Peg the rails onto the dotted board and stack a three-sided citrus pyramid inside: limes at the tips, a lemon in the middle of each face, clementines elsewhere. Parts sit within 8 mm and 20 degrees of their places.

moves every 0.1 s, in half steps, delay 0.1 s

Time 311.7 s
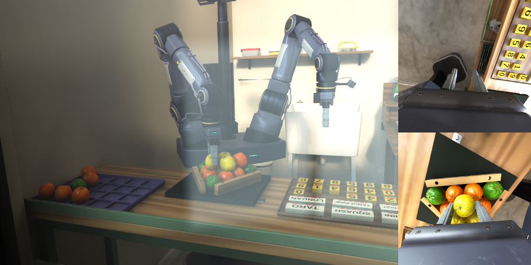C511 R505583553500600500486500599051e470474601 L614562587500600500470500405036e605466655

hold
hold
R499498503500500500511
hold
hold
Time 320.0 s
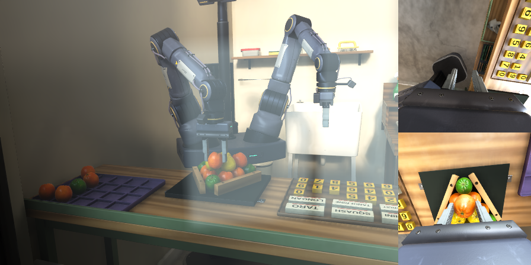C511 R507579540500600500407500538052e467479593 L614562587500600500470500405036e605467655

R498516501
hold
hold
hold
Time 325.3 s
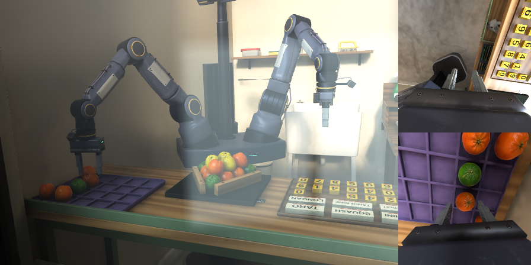C511 R395592564500600500401500515062e433484612 L613562586500600500470500405036e605466655

R501526502
R501514502
R502504503499500503496
hold
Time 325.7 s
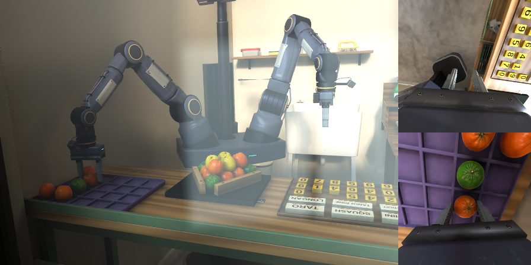C511 R395598564501600500401501515058e431487610 L613562586500600500470500405036e605466655

R501498502500500500496
hold
hold
R502498503500500500496
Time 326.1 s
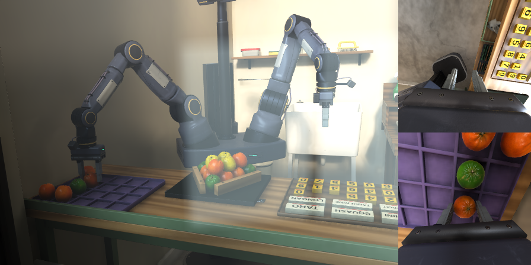C511 R395598564500600500401500515053e431487609 L613562586500600500470500405036e605466655

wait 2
R501496502500500500506
hold
R501494502
R501484502
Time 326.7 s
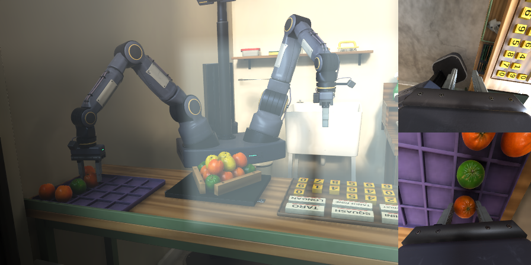C511 R395598564500600500401500515051e431487609 L613562586500600500470500405036e605466655

R503468501498498501500
R513444502498490501500
R530430504500482500500
R564426503500476500500
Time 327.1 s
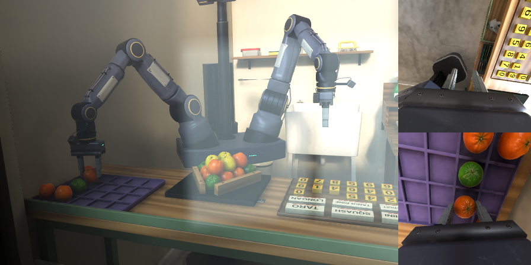C511 R396593564500600500401500513051e433484612 L613562586500600500470500405036e605466655

R594438504500476500500
R613454505500476500500
R623464506502474499500
R623470506502476499500
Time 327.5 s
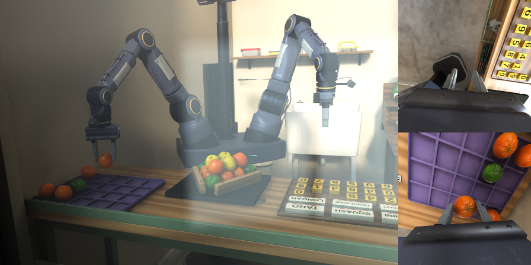C511 R413580564500600499400500496051e442475621 L613562587500600500470500405036e605466655

R625470505499476498500
R625470505499476498500
R623470506500476500500
R627472504500476500500
